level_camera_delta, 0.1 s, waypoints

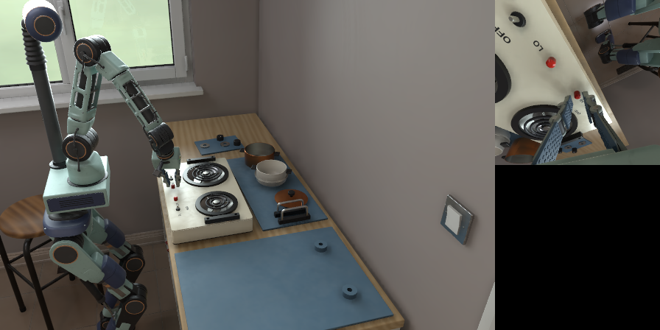R -296 909 1482, 1 91 41, -100 1 0, 26. Base. Camera 1009, 0 49 87, 100 0 0

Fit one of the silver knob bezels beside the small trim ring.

R499485501500500501500 B500500500
